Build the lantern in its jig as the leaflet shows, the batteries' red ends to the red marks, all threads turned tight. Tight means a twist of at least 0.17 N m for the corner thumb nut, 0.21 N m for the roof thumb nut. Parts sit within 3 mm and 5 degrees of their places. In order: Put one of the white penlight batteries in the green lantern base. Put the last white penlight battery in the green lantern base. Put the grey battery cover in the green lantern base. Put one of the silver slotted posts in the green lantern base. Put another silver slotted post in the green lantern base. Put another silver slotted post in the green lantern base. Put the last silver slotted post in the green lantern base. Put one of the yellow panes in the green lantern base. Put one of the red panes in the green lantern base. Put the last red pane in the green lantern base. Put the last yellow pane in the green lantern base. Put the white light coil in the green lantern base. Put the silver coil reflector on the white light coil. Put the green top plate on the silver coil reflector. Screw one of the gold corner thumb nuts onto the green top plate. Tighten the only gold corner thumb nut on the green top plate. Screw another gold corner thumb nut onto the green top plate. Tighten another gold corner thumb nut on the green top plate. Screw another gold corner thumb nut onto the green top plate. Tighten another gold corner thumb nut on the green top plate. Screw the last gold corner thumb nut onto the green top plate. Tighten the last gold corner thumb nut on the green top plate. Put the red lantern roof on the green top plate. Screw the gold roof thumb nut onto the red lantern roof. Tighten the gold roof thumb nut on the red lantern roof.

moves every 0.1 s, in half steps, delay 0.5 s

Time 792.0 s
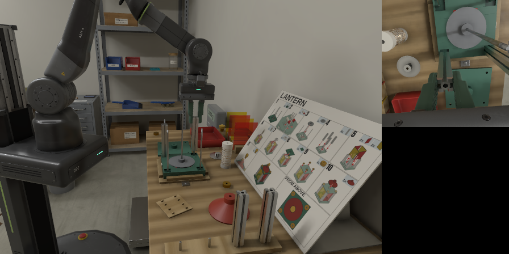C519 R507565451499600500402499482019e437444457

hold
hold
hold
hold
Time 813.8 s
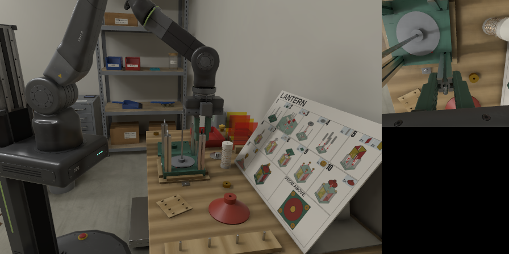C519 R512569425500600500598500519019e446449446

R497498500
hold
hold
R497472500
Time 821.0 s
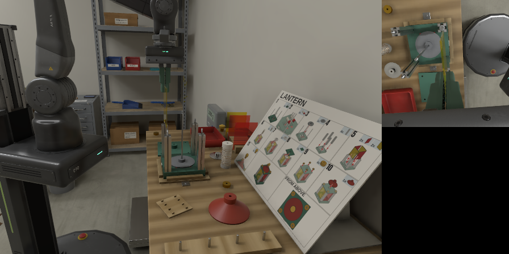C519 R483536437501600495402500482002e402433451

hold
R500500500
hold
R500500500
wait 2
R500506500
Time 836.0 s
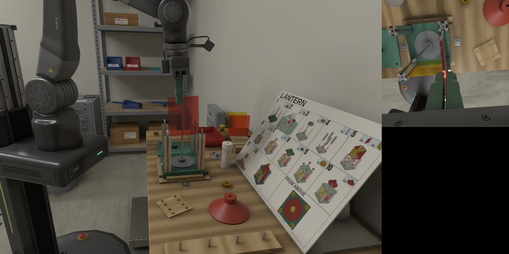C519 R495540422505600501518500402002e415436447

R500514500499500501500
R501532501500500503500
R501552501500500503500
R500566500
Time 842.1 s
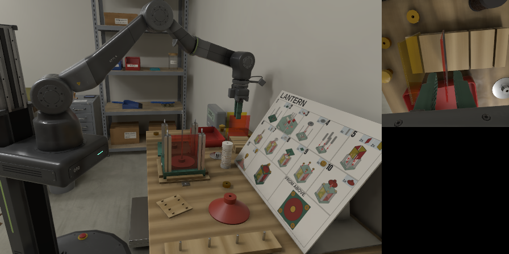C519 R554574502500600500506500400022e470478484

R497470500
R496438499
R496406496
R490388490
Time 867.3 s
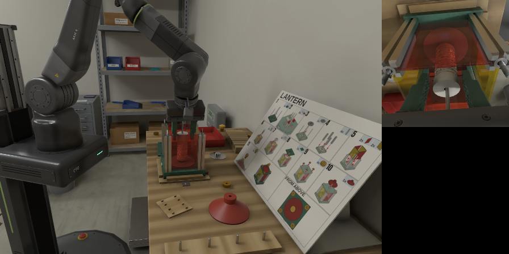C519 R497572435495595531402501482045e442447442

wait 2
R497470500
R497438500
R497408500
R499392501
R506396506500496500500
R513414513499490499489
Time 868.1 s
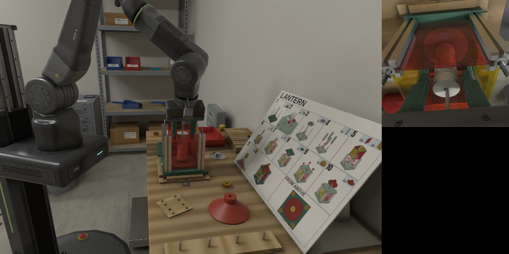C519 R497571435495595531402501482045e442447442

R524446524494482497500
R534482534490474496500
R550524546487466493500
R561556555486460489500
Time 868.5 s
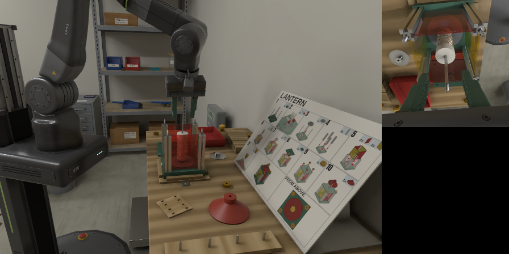C519 R497551435495595531402501482045e431441444

R565572559484456487500
R565578559483454489500
R567582561484454490500
R567582558486456489500
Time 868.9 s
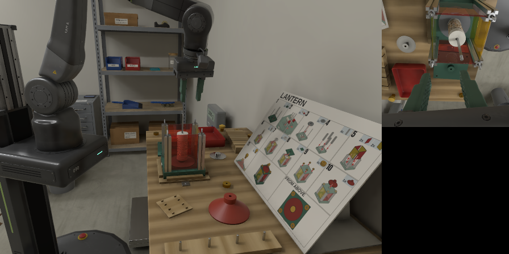C519 R504542441493597524406502466034e428440447

R557586551487462490500
R543590539489472492500
R524592521493484493500
R509588506499494496500
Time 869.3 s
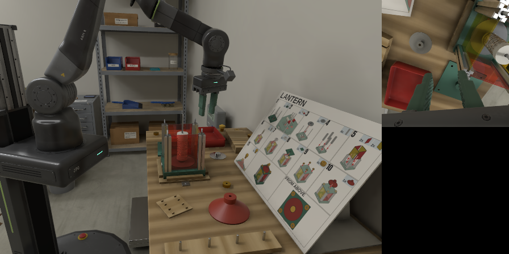C519 R519558454495599510423503436034e443447455

R499568499
R499544499
R499520499
hold
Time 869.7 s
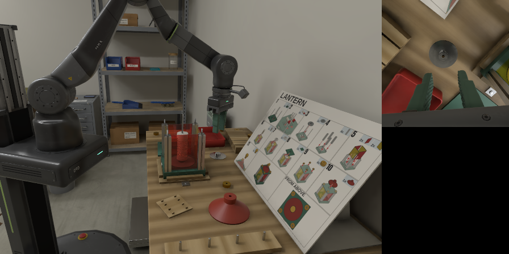C519 R530578464499600500442500419034e458458465

hold
hold
hold
R497518497
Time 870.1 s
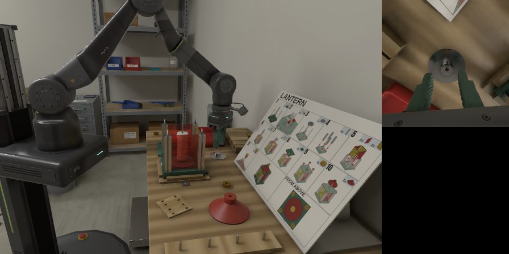C519 R531591465500600500443500418034e465466467

R496536496499498501500
R496538496
R496528499500500500478
R496516499
R499506499
hold
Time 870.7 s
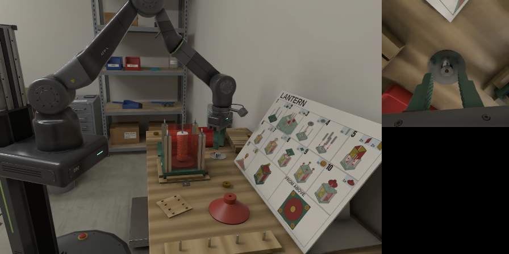C519 R531593465500600500443500418034e467467467

hold
hold
hold
hold
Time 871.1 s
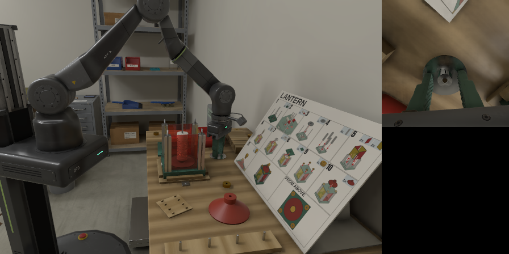C519 R530600464499600500443499418034e470471468

R497470500500500500490
R497438500
R494408497
R493390493
R482382485
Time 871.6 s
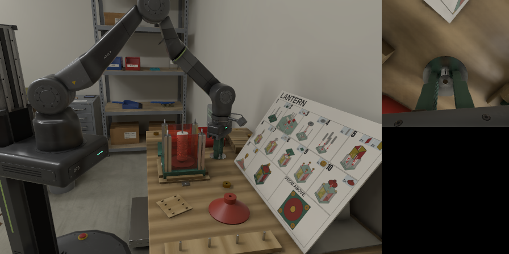C519 R531600464499600500443500418019e470471468

R469384475
R453394459501500501500
R440406447503500503500
R430418439
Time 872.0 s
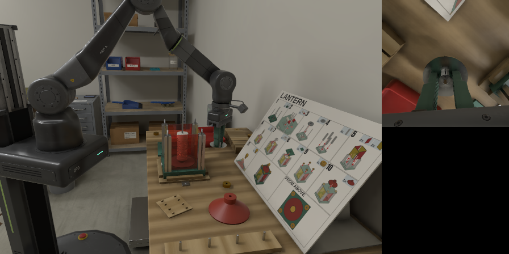C519 R530585464500600500443500418019e464464467

R425426437500500503500
R423430435501500504500
R428434440
R438446449500500503500
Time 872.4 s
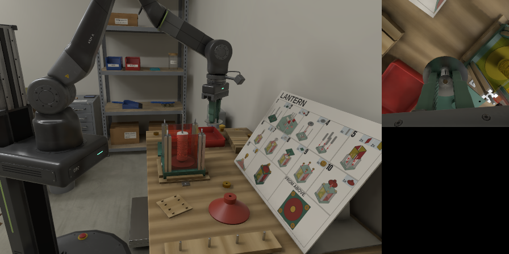C519 R521559456499600501443500418019e444448459

R452462461500500503500
R470492473
R482520485
R491534494
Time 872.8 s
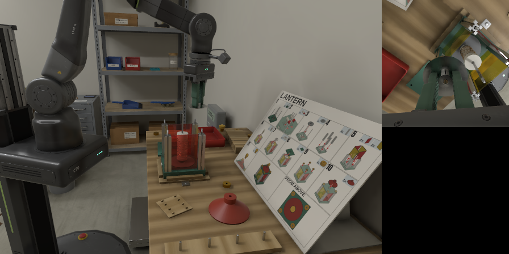C519 R505543442498600502443501418019e426439452

R499534499
R500522500
hold
hold
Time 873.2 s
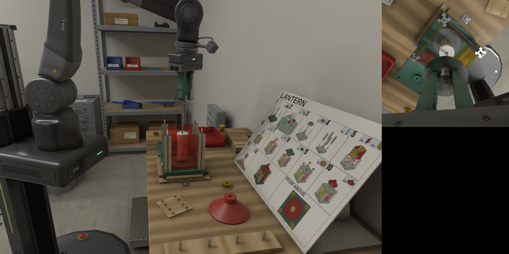C519 R497540436496600503443500418019e420437450

R497498500
hold
hold
R496508501501500501500
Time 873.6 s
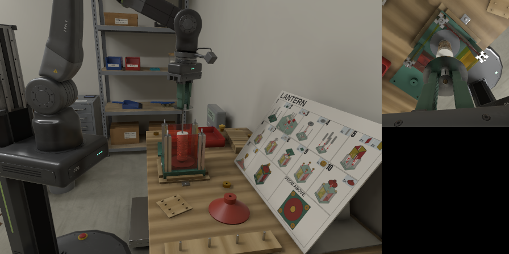C519 R497546435496600502443500418019e422438450

R497518503503500503500
R499520501
R500518500
R499518499
R499516499
R499508499
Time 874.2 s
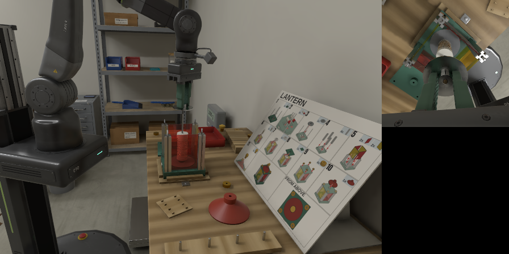C519 R497546435496600503443500418019e423438450

hold
hold
R497522500496500496500
R496544501494500492500
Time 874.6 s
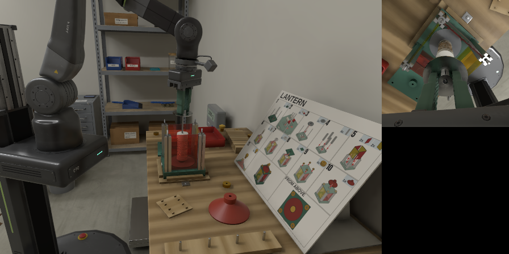C519 R497551435495600504443500418019e426439450

R497556503
R499554501
R499542499
R499526499499500499510
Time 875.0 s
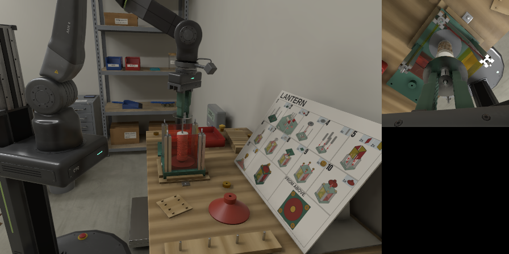C519 R497553435495600503443500418019e427439450

R497512500
R497502500500500500500
R497500500
hold
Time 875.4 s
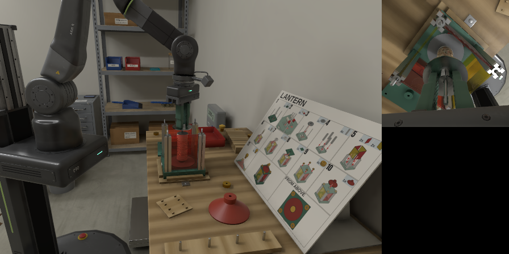C519 R497563436498600501443500418019e432441451

hold
hold
hold
hold
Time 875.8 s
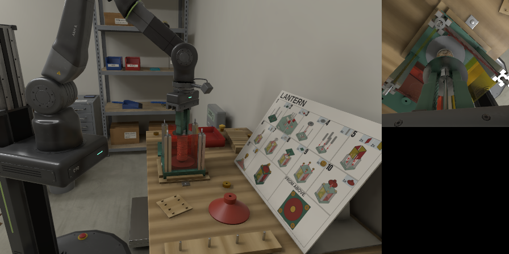C519 R497567436499600501443500418019e434442451

R499472499
R497442500
R497416503
R496408507500500500512
R494426520
R492456534500502500500
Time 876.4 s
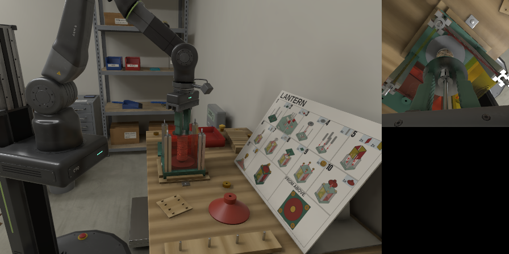C519 R497566436498600501443500418029e434442451

R489498551
R485534567500502500500
R483562576500502500500
R481578582500502500500
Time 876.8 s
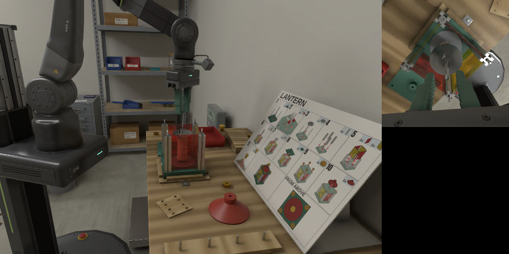C519 R496549437499600501443500418029e423438451

R479586584501504499500
R481586582
R482584581501502499500
R482580575500502500500
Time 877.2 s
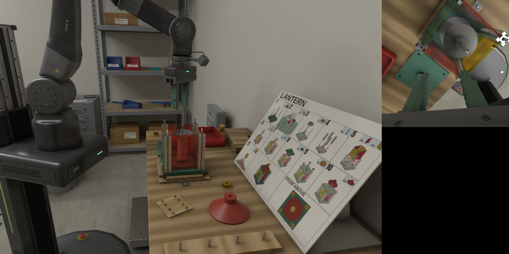C519 R494551449499600500442500418041e419437454

R486574554500502500500
R490568533501502499500
R494554514
R497538503
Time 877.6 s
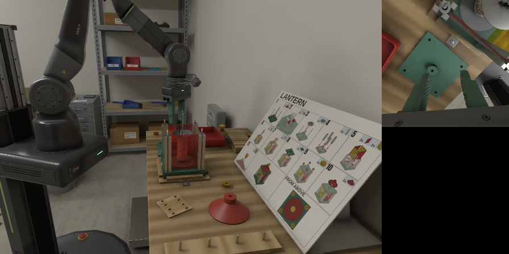C519 R490570468499600500441500420041e428441462

R499520499
hold
hold
hold
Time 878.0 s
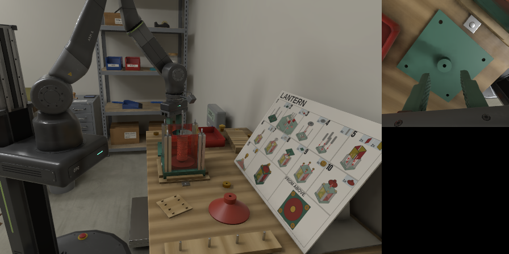C519 R487586478500600500439500420041e438447473

hold
R500518497
R501536496
R501540499
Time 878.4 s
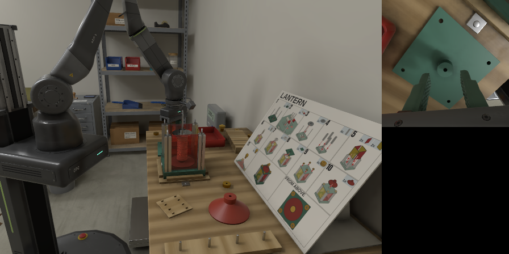C519 R487590479500600500439500420041e443450475

R500532500499500499475
R499518499
R499506499
hold
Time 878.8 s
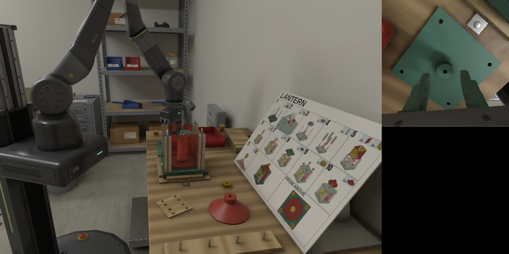C519 R488593478500600500439500420041e444451476

hold
hold
hold
hold
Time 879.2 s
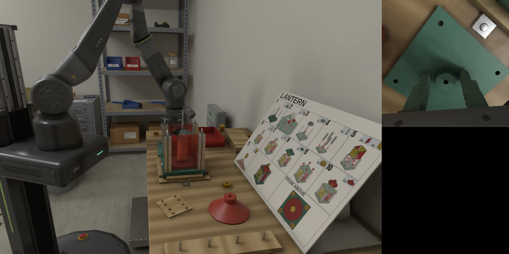C519 R488599478500600500439500420040e449455478

R497468500
R497436500
R497404497
R497382497
R499370496
R500372489
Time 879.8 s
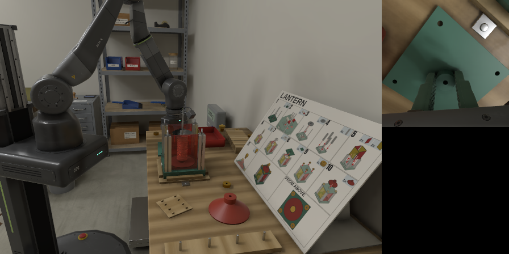C519 R488598478500600499439499421025e450456479

R506380469501498501500
R511390446
R517410421500498503500
R521430399501498504500
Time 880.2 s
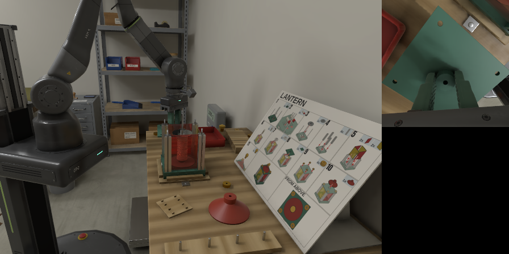C519 R488576478500600500439500420025e434445471

R524444388503496503500
R524454388501496501500
R519464401500498503500
R517476418500498503500
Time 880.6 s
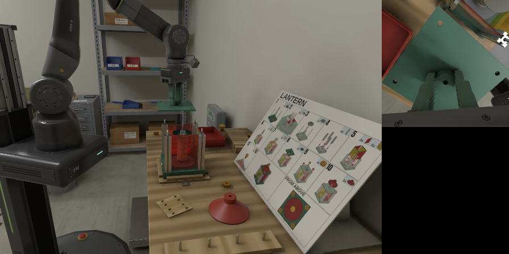C519 R490550470500600501440500420025e417437461

R512500445
R506524469
R501536487
R500536497
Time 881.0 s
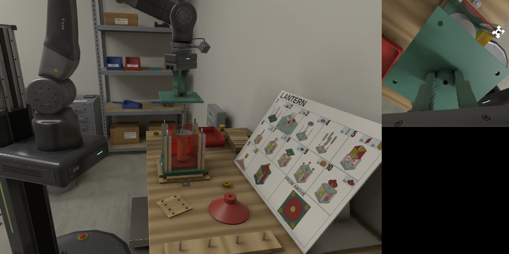C519 R495538446497600503442501418025e415436453

R499522501
hold
hold
hold
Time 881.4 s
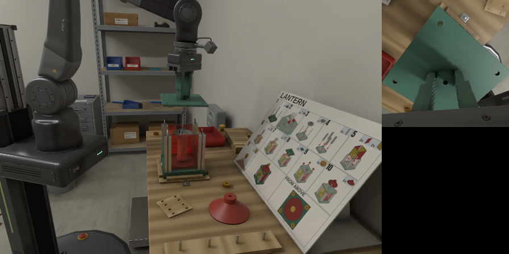C519 R497540435496600503443500418025e419437450

hold
R499508499
R499518499
R499522499
R500518500
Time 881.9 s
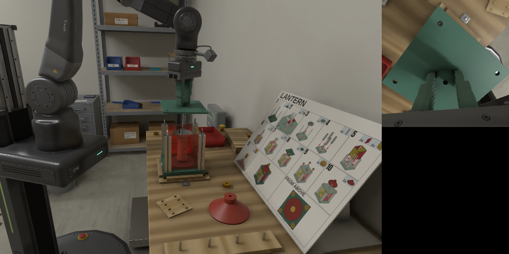C519 R497544435496600502443500418025e421438450

R500516500
R499516499
R499510499
hold
hold
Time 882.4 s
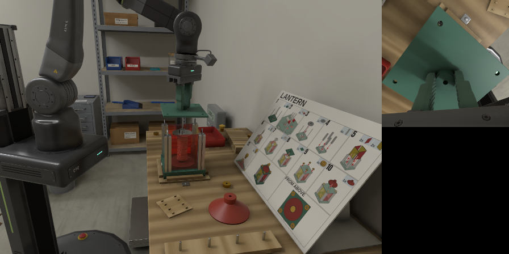C519 R497548435496600503443500418025e423438450

R500516500496498496500
R497532500494498492500
R497530500
R497520500499502499500
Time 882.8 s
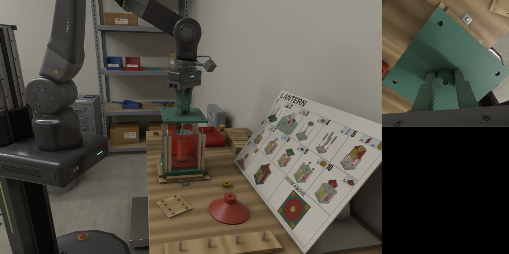C519 R497551435496600503443500418025e425439450

R499516501
R497512500
R497506500
hold
